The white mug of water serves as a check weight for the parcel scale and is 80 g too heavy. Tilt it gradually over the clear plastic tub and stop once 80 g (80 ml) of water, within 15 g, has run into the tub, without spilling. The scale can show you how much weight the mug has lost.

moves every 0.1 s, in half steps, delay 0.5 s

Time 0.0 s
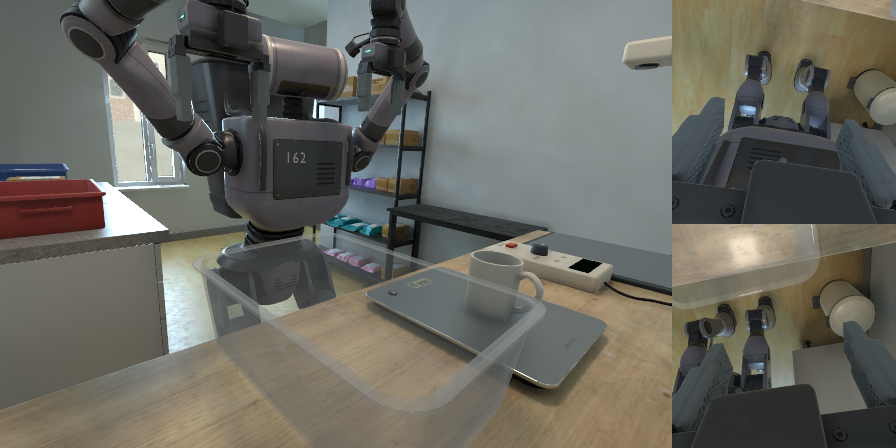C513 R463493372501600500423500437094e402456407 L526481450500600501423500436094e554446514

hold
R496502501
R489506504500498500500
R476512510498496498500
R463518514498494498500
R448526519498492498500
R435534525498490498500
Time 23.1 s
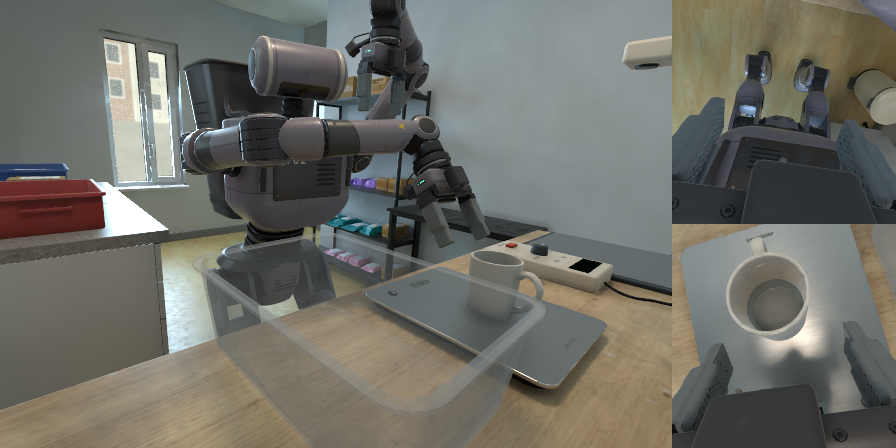C513 R557533393531583454417500444094e470496402 L526481450500600501423500436094e554446514

hold
hold
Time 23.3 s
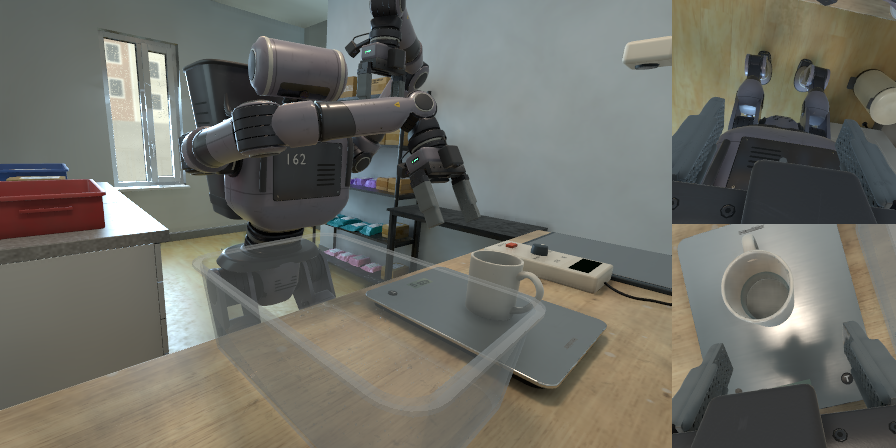C513 R553526393528587459417500444094e468492402 L526481450500600501423500436094e554446514

hold
hold
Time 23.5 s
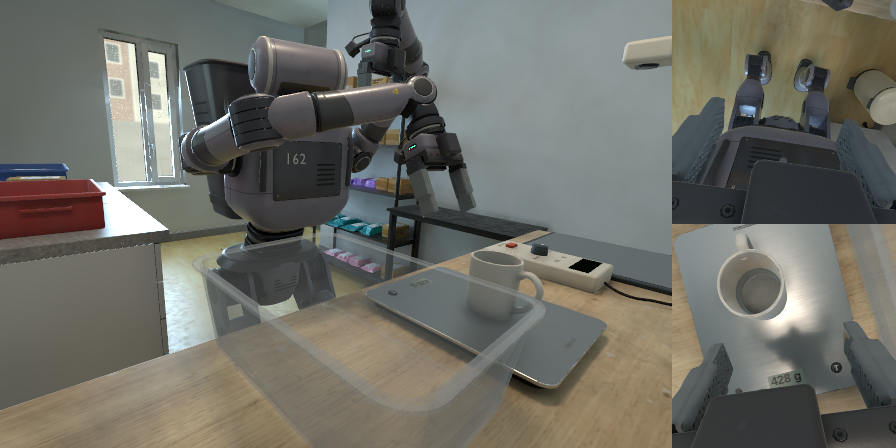C513 R551523393526588461417500444094e467491402 L526481450500600501423500436094e554446514

hold
hold
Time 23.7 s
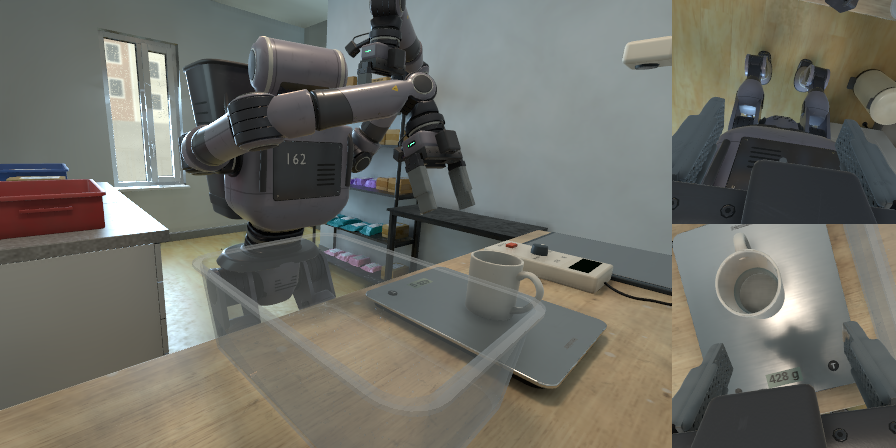C513 R551523393526588461417500444094e467491402 L526481450500600501423500436094e554446514

hold
hold
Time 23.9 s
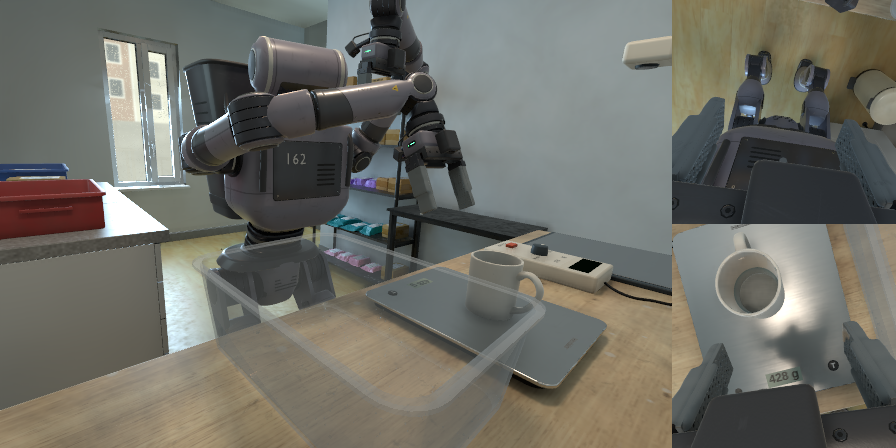C513 R551523393526588461417500444094e467491402 L526481450500600501423500436094e554446514

hold
hold
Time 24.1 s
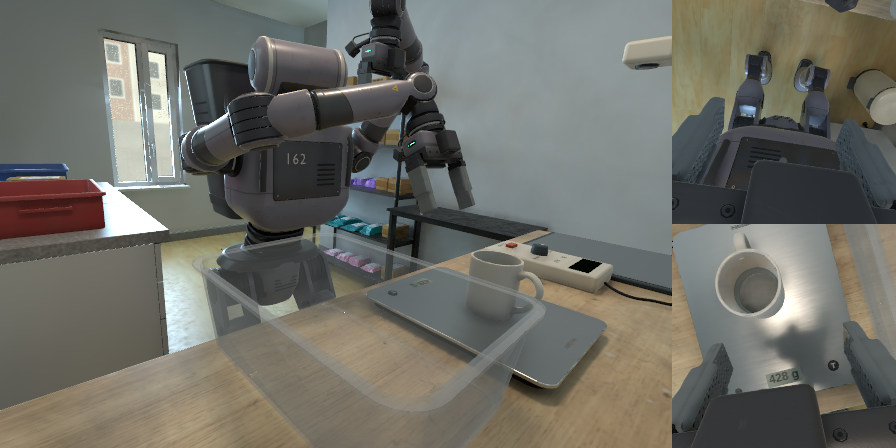C513 R551523393526588461417500444094e467491402 L526481450500600501423500436094e554446514

hold
hold
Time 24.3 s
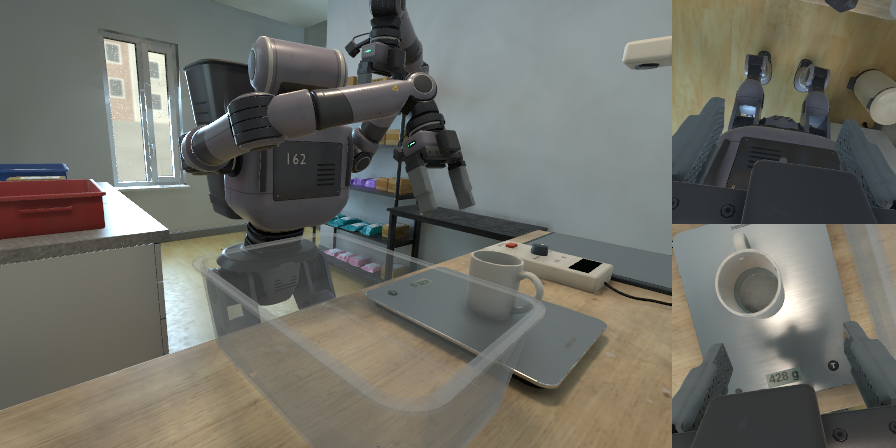C513 R551523393526588461417500444094e467491402 L526481450500600501423500436094e554446514

hold
hold
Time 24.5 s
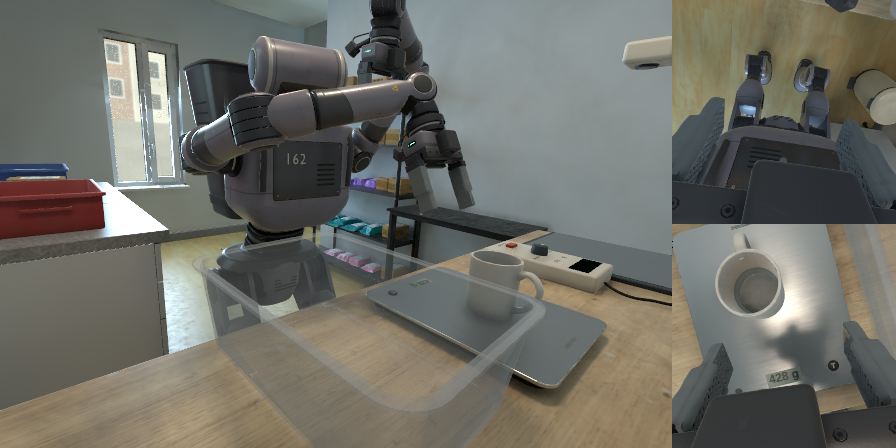C513 R551523393526588461417500444094e467491402 L526481450500600501423500436094e554446514

hold
hold
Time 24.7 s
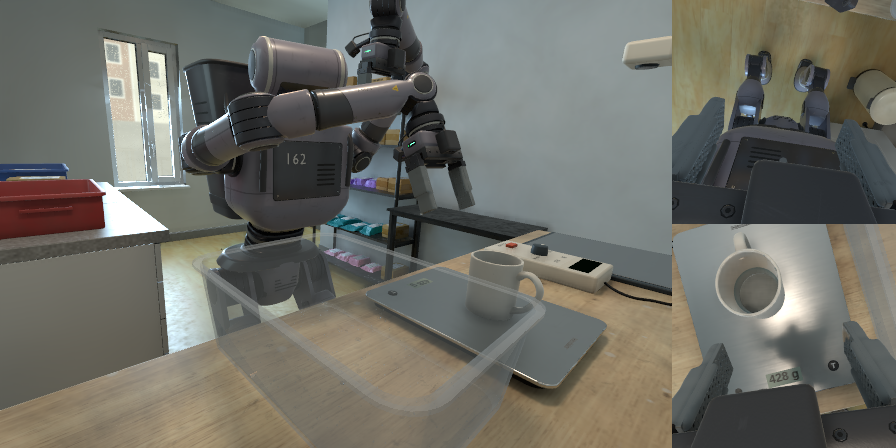C513 R551523393526588461417500444094e467491402 L526481450500600501423500436094e554446514

hold
hold
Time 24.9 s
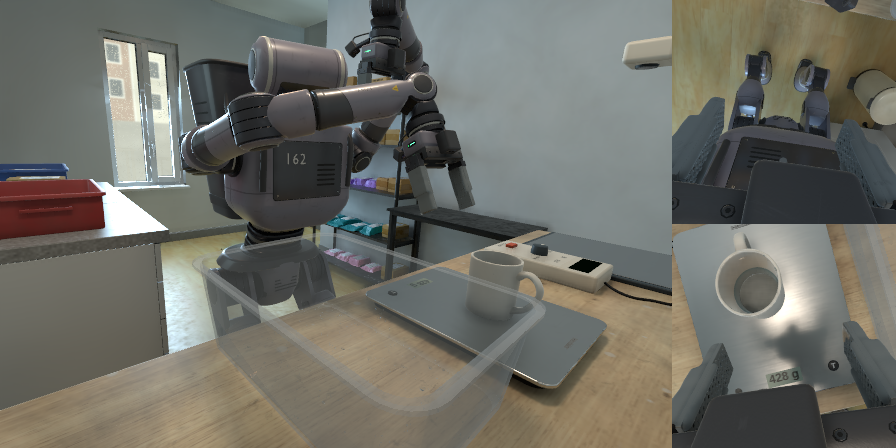C513 R551523393526588461417500444094e467491402 L526481450500600501423500436094e554446514

hold
hold
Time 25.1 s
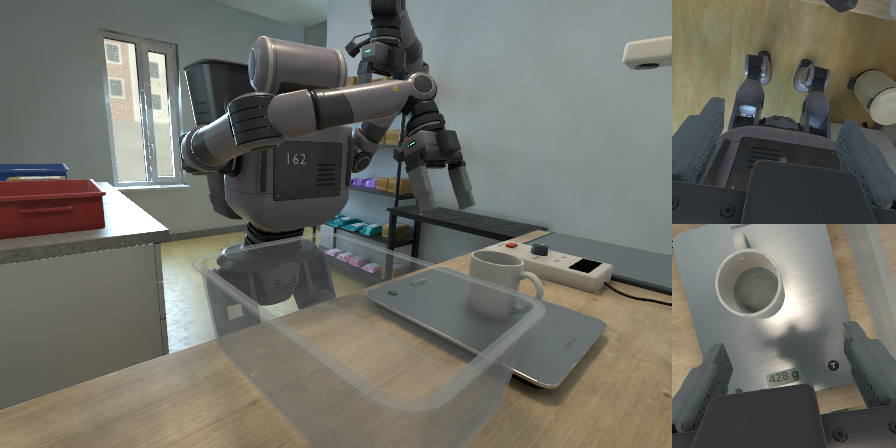C513 R551523393526588461417500444094e467491402 L526481450500600501423500436094e554446514

hold
hold
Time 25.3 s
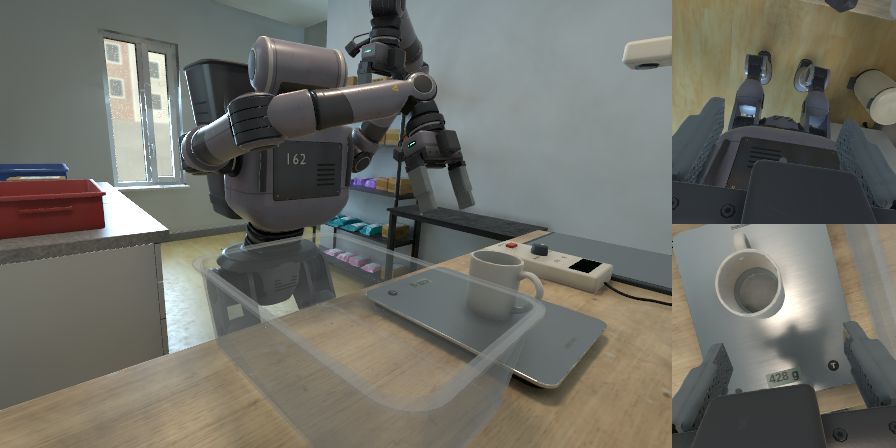C513 R551523393526588461417500444094e467491402 L526481450500600501423500436094e554446514

done
